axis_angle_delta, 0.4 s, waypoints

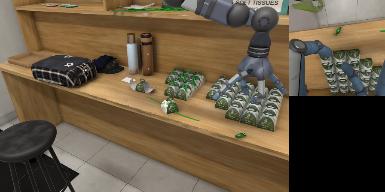R 328 43 161, 0 0 -100, -61 79 0, 31, tips 0 -23 133, 114 0 129, 0 23 132, -114 0 129. Base. Camera 419 -697 547, -50 72 -47, 84 55 -5

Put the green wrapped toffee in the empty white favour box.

position: -0.6 -0.6 -12.9; rotation: 0.00 -0.01 1.00 2.2; gripper: 3.1; thumb: 0.0 0.0 0.0; index: 0.0 0.0 0.0; middle: 0.0 0.0 0.0; ring: 0.0 0.0 0.0
base: 0.0 0.0 0.0
